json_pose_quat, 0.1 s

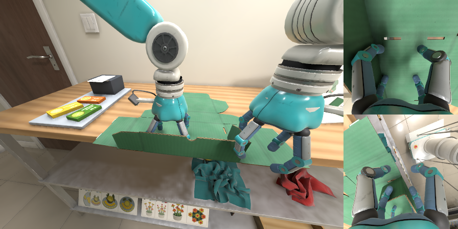R 353 -118 54, 0 1 -100, -43 90 1, 60, tips 0 -36 123, 37 0 123, 0 37 123, -36 0 123. L 396 72 15, 0 0 -100, 66 75 0, 90, tips 0 52 123, 52 0 123, 0 -52 123, -51 0 123. Base. Head 12 32. Camera 163 18 235, 83 18 -53, 21 -98 0
{"right": {"position": [0.353, -0.118, 0.054], "rotation": [0.001, 0.219, -0.976, -0.006], "gripper": 0.060, "thumb": [0.000, -0.036, 0.123], "index": [0.037, 0.000, 0.123], "middle": [0.000, 0.037, 0.123], "ring": [-0.036, 0.000, 0.123]}, "left": {"position": [0.396, 0.072, 0.015], "rotation": [0.002, 0.353, 0.935, 0.001], "gripper": 0.090, "thumb": [0.000, 0.052, 0.123], "index": [0.052, 0.000, 0.123], "middle": [0.000, -0.052, 0.123], "ring": [-0.051, 0.000, 0.123]}, "base": [0.000, 0.000, 0.000], "head": [0.208, 0.554]}

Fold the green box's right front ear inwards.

{"right": {"position": [0.366, -0.107, 0.054], "rotation": [-0.002, 0.433, -0.901, -0.006], "ring": [-0.037, 0.000, 0.123]}, "left": {"position": [0.396, 0.072, 0.008], "rotation": [0.003, 0.353, 0.936, 0.002], "gripper": 0.091, "index": [0.051, 0.000, 0.124], "middle": [0.000, -0.052, 0.124], "ring": [-0.056, 0.000, 0.123]}}
